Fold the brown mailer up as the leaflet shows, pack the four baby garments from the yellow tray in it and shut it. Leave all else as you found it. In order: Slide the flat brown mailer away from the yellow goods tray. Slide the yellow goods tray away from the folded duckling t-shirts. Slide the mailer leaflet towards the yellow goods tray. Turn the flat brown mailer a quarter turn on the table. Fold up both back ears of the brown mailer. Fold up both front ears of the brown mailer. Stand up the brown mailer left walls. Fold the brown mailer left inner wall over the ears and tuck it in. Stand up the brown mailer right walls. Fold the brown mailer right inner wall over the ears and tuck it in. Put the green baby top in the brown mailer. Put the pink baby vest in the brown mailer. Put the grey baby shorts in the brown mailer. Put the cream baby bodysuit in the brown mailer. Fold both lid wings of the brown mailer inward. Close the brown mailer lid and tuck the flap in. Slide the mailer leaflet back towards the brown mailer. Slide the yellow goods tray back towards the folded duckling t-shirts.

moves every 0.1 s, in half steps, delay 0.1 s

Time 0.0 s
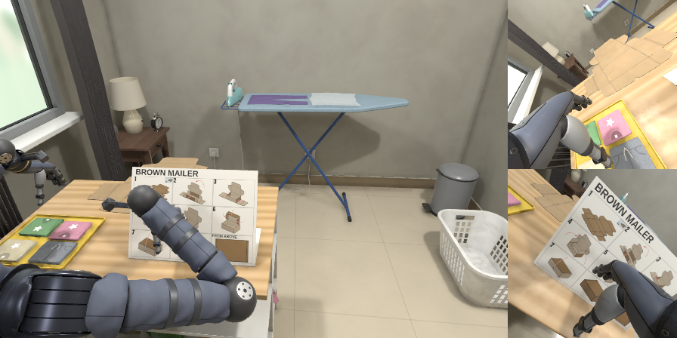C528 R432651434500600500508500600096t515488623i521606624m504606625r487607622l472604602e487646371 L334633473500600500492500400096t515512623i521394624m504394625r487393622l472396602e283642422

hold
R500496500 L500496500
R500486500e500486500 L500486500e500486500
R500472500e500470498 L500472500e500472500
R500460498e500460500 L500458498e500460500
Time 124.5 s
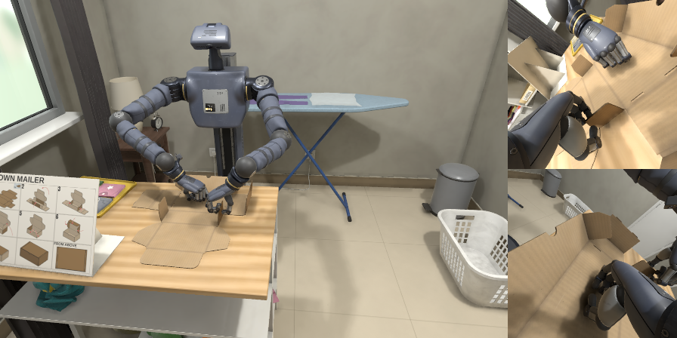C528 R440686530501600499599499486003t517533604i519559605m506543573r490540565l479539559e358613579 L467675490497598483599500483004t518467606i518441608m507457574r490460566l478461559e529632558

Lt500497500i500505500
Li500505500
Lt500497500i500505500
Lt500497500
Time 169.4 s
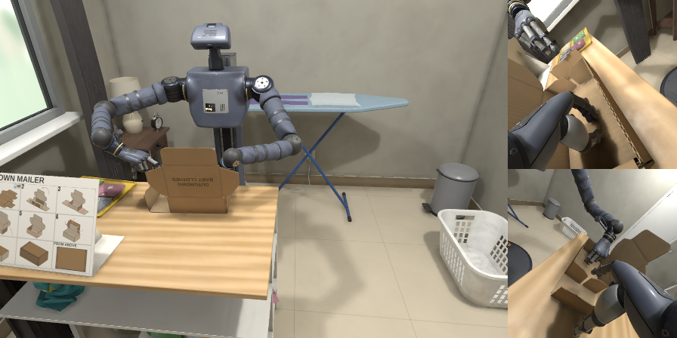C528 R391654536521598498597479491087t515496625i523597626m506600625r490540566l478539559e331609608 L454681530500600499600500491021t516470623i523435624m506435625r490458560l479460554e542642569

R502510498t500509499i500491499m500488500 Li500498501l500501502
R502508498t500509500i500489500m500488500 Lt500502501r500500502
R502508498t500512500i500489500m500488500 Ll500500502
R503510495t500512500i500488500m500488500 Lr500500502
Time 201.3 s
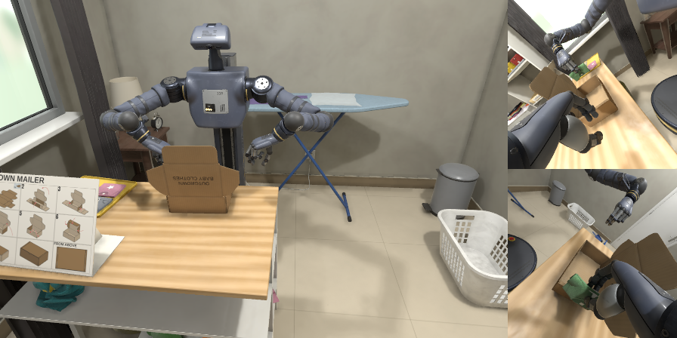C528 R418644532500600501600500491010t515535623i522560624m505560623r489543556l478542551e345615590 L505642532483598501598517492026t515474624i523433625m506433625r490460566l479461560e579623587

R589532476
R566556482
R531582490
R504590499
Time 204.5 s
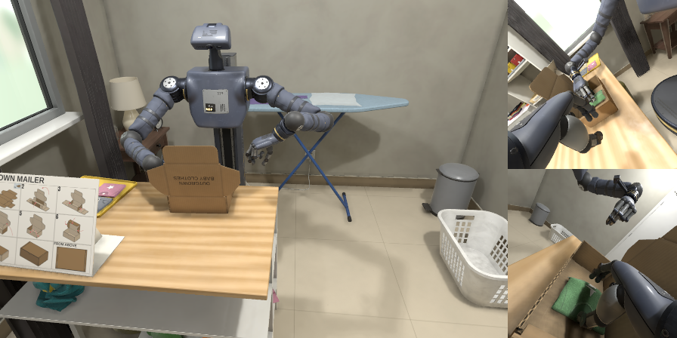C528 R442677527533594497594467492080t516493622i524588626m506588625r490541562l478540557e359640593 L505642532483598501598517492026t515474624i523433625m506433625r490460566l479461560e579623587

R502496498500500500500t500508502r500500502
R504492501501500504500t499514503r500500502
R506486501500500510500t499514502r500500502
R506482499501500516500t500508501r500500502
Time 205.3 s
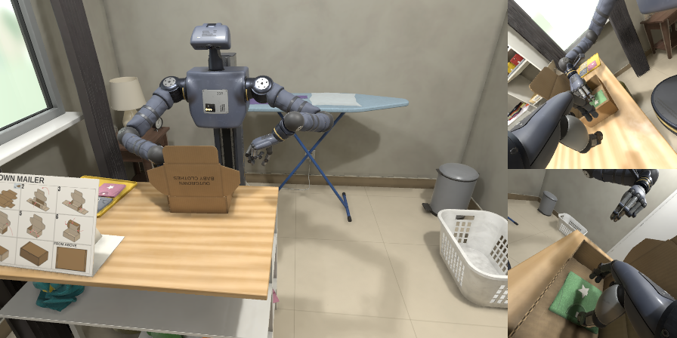C528 R443668527514599499599486491067t515506624i524588626m506588625r490541566l479539559e360630585 L505642532483598501598517492026t515474624i523433625m506433625r490460566l479461560e579623587

R508434501501500516500
R498438502501500516500
R459452510502500510500
R418468519501500504500
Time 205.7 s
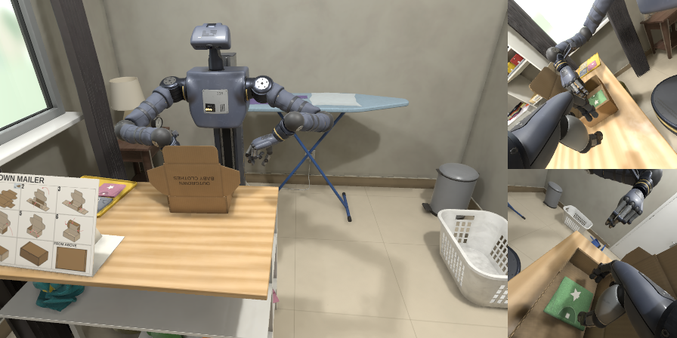C528 R443656527504600500600496492067t515506624i524588626m506588625r490541566l479539559e361623581 L505643532483598501598517492026t515474624i523433625m506433625r490460566l479461560e579623587

R397478525500500502500
R393480526e434480549
R396480523503502504500
R398480523503506504500
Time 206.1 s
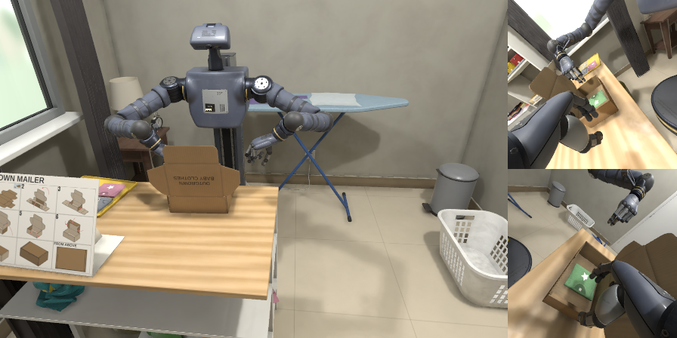C528 R420651532502600500600498491067t515506624i524588626m506588625r490541566l479539559e348619590 L504642532483598501598517492026t515474624i523433625m506433625r490460566l479461560e579623587

R399486525503518504500
R403492524503528504500
R412498520503534504500
R424502516505536503500
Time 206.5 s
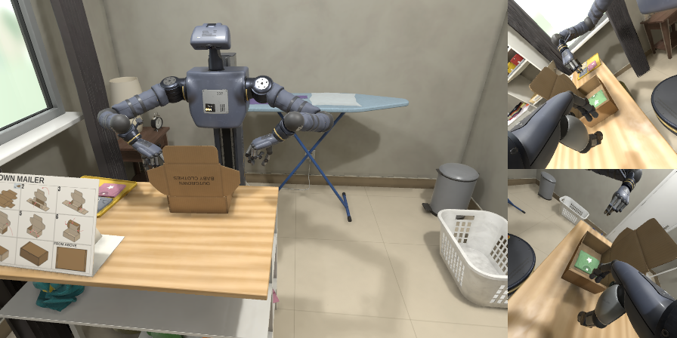C528 R399648538500600501597500475067t515506624i524588626m506588625r490541566l479539559e335615603 L504642532483598501598517492026t515474624i523433625m506433625r490460566l479461560e579623587

R435504514505536503500
R443506512503536504500
R445504512503538504500
R448504514505538503500e478478547
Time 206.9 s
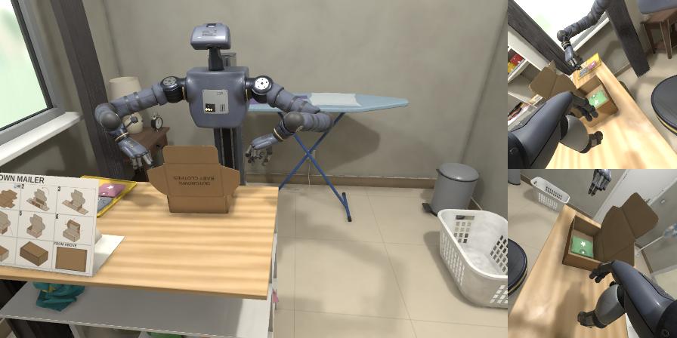C528 R383649541498600505584504446067t515506624i524588626m506588625r490541566l479539559e327612619 L505642532483598501598517492026t515474624i523433625m506433625r490460566l479461560e579623587

R449506511503538504500
R451508511503536504500
R451508511502536502500
R451506511502538502500
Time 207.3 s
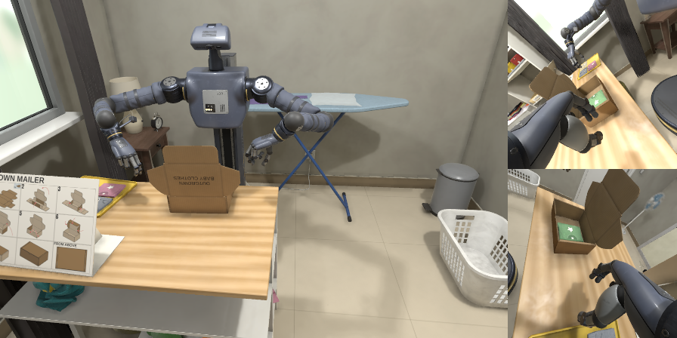C528 R372651544498600508566507425067t515506624i524588626m506588625r490541566l479539559e323608629 L505642532483598501598517492026t515474624i523433625m506433625r490460566l479461560e579623587

R449506511503538504500
R451506511505536503500
R451506511505536503500
R449508511503538504500
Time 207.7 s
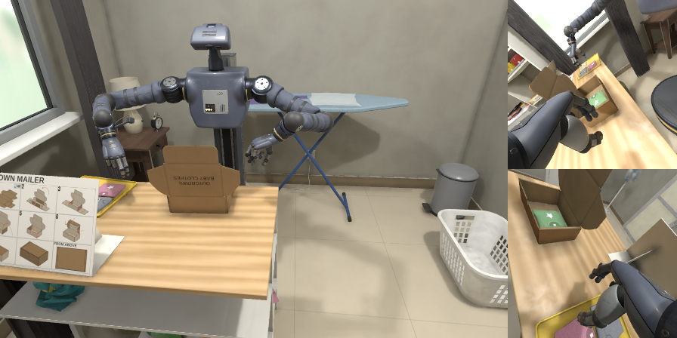C528 R361652546499599511542511410067t515506624i524588626m506588625r490541566l479539559e321605636 L505642532483598501598517492026t515474624i523433625m506433625r490460566l479461560e579623587

R449508511503538504500
R449508511503536504500
R449508511503536504500
R451512511503538504500
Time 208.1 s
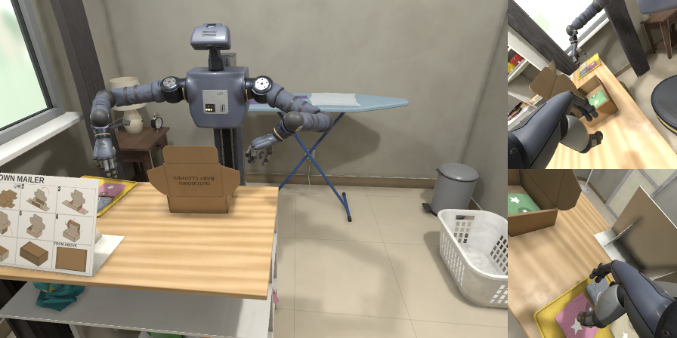C528 R350654549500599513514513402067t515506624i524588626m506588625r490541566l479539559e320602642 L505642532483598501598517492026t515474624i523433625m506433625r490460566l479461560e579623587

R451516511503538504500
R451524511502536502500
R461550509502528502500
R473570507502520502500
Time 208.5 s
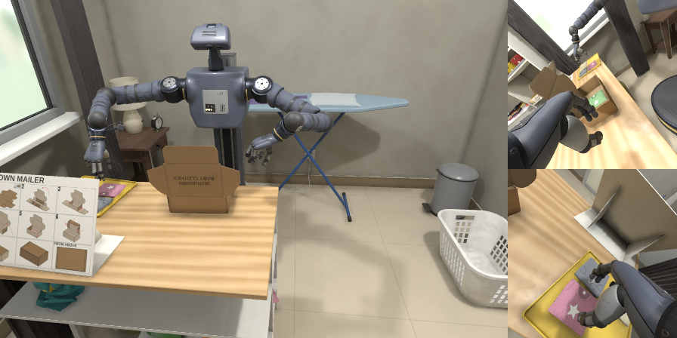C528 R340661551503599515488515402067t515506624i524588626m506588625r490541566l479539559e320602645 L505642532483598501598517492026t515474624i523433625m506433625r490460566l479461560e579623587

R487550504
hold
hold
R502498500
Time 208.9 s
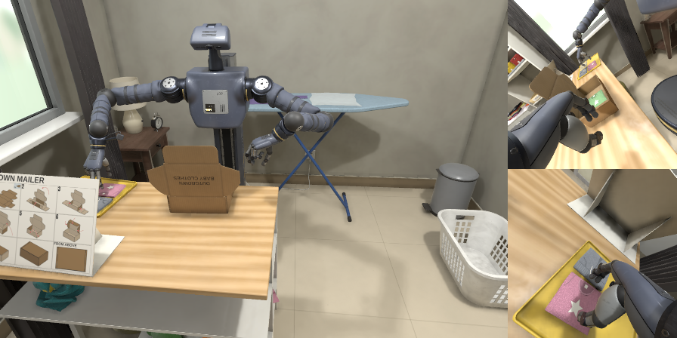C528 R338667552503599515484516403067t515506624i524588626m506588625r490541566l479539559e320603645 L505642532483598501598517492026t515474624i523433625m506433625r490460566l479461560e579623587

R500504498
R499532494506504499500
R499556492510506498500
R499552494508504499500
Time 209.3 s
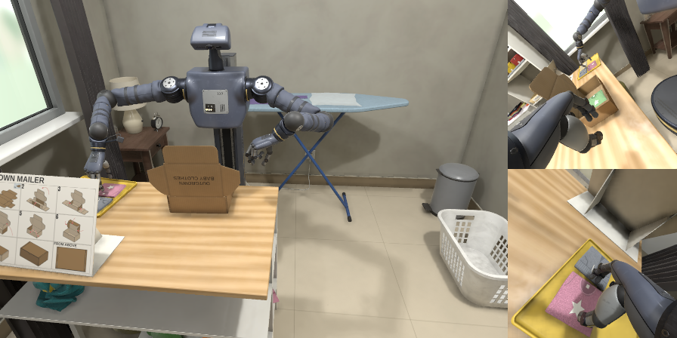C528 R338674551504598519482519404067t515506624i524588626m506588625r490541566l479539559e321606642 L505642532483598501598517492026t515474624i523433625m506433625r490460566l479461560e579623587

R500536500
R501518506
R502514512
R503510518m501503501
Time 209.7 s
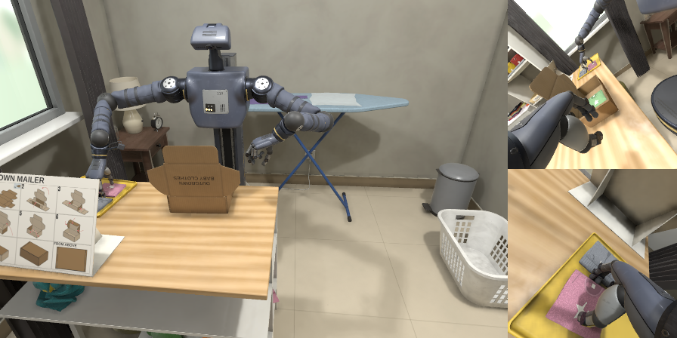C528 R338678551504598519481520404066t515506624i524588626m506586624r490541566l479539559e321607641 L505642532483598501598517492026t515474624i523433625m506433625r490460566l479461560e579623587

R504508524
R503496518
R501484508
R501466504
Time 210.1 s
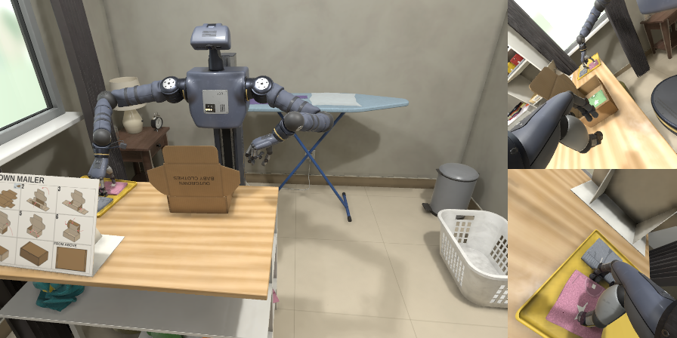C528 R339677555504598520481520404067t515506624i524588626m507589625r490541566l479539559e321605644 L505642532483598501598517492026t515474624i523433625m506433625r490460566l479461560e579623587

R501456508m500499500
R501470508
R501490504
hold
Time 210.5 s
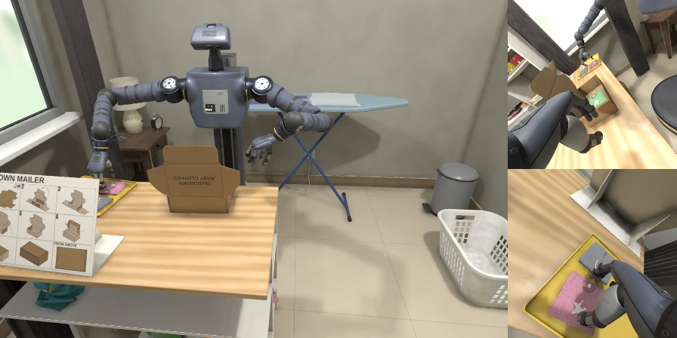C528 R339671556504598520481520404067t515506624i524588626m507588625r490541566l479539559e320603646 L505642532483598501598517492026t515474624i523433625m506433625r490460566l479461560e579623587

hold
R499516504498498500500
R499530506496494501500
R499528504500496500500
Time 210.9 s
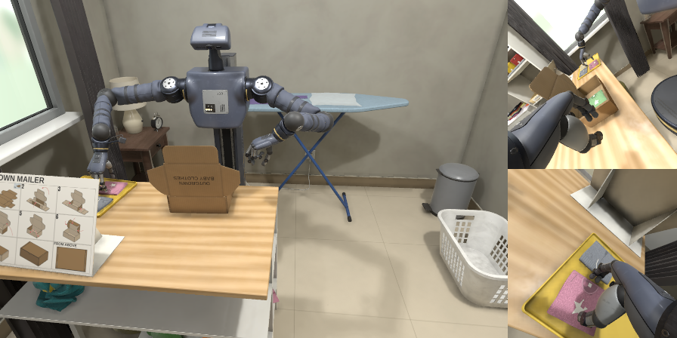C528 R339674556504598519483520404067t515506624i524588626m507588625r490541566l479539559e320603646 L505642532483598501598517492026t515474624i523433625m506433625r490460566l479461560e579623587

R500518500504498499500
R501512496
R499510496498500500500
R500512498492500501500m500499500
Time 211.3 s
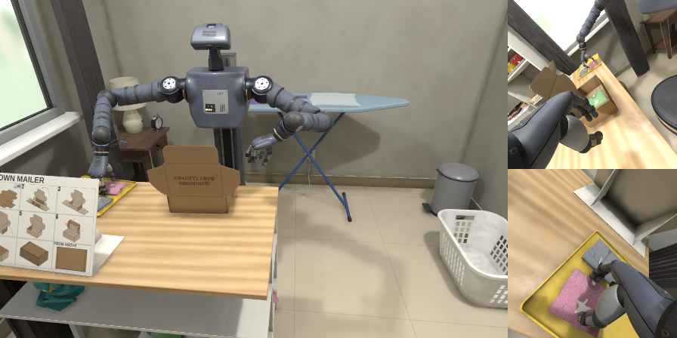C528 R339677555503598519484519403067t515506624i524588625m507588625r490541566l479539559e320604645 L505643532483598501598517492026t515474624i523433625m506433625r490460566l479461560e579623587

R500512500488500502500
R500512502486500503500m499500500
R500512502488500502500
R500510500
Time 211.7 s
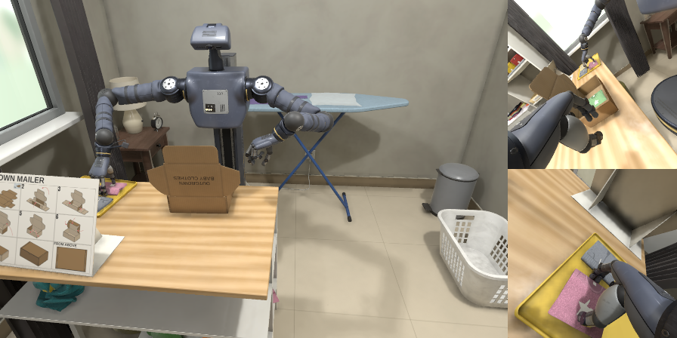C528 R338679555501600509484509402067t515506624i524588625m506587625r490541566l479539559e320603648 L505642532483598501598517492026t515474624i523433625m506433625r490460566l479461560e579623587

R500510498504500499500
R500510498506500499500
R500510498504500499500
R500508500502500500500
